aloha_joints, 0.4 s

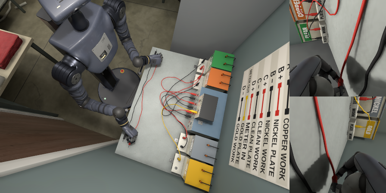R joints -6 16 -2 122 -27 -69 -21, 473 -392 31, 16 -80 -58, 98 20 0, 0, tips 15 38 124, 16 59 126, 6 44 67, -10 40 59, -21 40 54. L joints -6 9 -36 126 -63 -106 1, 356 251 32, -13 81 -57, -99 -15 0, 0, tips 15 -38 124, 16 -60 126, 7 -44 69, -10 -40 61, -21 -39 55. Torso joints 663. Base. Camera 573 -275 975, -17 20 -97, 88 48 -5
[-0.099, 0.156, -0.637, 2.204, -1.101, -1.854, 0.012, 0.00, 0.015, -0.038, 0.124, 0.016, -0.060, 0.126, 0.007, -0.044, 0.069, -0.010, -0.040, 0.061, -0.021, -0.039, 0.055, -0.111, 0.281, -0.034, 2.137, -0.467, -1.200, -0.370, 0.00, 0.015, 0.038, 0.124, 0.016, 0.059, 0.126, 0.006, 0.044, 0.067, -0.010, 0.040, 0.059, -0.021, 0.040, 0.054, 0.663, 0.000, 0.000, 0.000]

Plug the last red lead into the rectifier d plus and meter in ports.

[0.041, 0.146, -0.667, 2.250, -0.986, -1.812, -0.180, 0.01, 0.016, -0.050, 0.120, 0.018, -0.045, 0.121, 0.007, -0.044, 0.064, -0.010, -0.041, 0.057, -0.021, -0.041, 0.052, -0.001, 0.342, -0.081, 2.186, -0.261, -1.225, -0.499, 0.00, 0.017, 0.051, 0.120, 0.019, 0.044, 0.121, 0.006, 0.045, 0.064, -0.011, 0.042, 0.056, -0.021, 0.042, 0.051, 0.663, 0.000, 0.000, 0.000]
